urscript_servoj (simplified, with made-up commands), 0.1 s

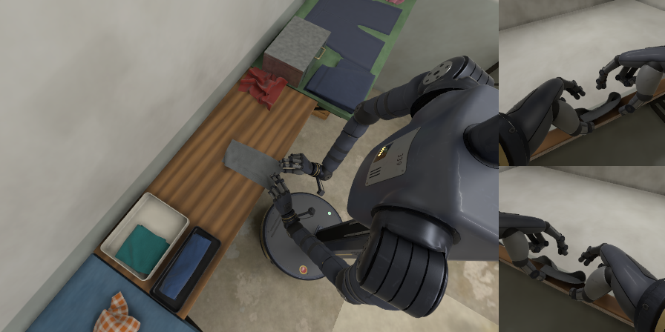R joints 15 24 -105 64 68 97 -33, 322 -55 11, 86 48 -17, 15 8 98, 60, tips 15 9 124, 24 84 125, 6 84 125, -10 40 66, -22 39 60. L joints -20 3 -25 63 -6 74 -1, 322 19 12, 87 -46 -17, -15 8 -98, 60, tips 15 -9 124, 24 -84 125, 6 -85 126, -10 -40 66, -21 -39 59. Torso joints 797. Base. Camera 305 348 876, 15 -35 -92, -85 -52 7
right: servoj([0.2695, 0.4274, -1.8315, 1.1242, 1.1837, 1.6846, -0.5841])
right: rq_move(96)
right: set_thumb([0.015, 0.009, 0.124])
right: set_index([0.024, 0.084, 0.125])
right: set_middle([0.006, 0.084, 0.125])
right: set_ring([-0.010, 0.040, 0.066])
right: set_little([-0.022, 0.039, 0.060])
left: servoj([-0.3510, 0.0494, -0.4292, 1.0943, -0.1104, 1.2838, -0.0261])
left: rq_move(95)
left: set_thumb([0.015, -0.009, 0.124])
left: set_index([0.024, -0.084, 0.125])
left: set_middle([0.006, -0.085, 0.126])
left: set_ring([-0.010, -0.040, 0.066])
left: set_little([-0.021, -0.039, 0.059])
set_torso([0.797])
set_base([0.000, 0.000, 0.0000])

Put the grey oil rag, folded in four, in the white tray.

right: servoj([0.2710, 0.4314, -1.8315, 1.1324, 1.1830, 1.6824, -0.5880])
right: set_thumb([0.015, 0.010, 0.124])
right: set_little([-0.021, 0.039, 0.060])
left: servoj([-0.3522, 0.0501, -0.4292, 1.0975, -0.1104, 1.2819, -0.0260])
left: set_thumb([0.015, -0.009, 0.125])
left: set_index([0.024, -0.084, 0.126])
left: set_ring([-0.010, -0.040, 0.065])
left: set_little([-0.021, -0.039, 0.060])
set_base([0.000, 0.000, 0.0002])
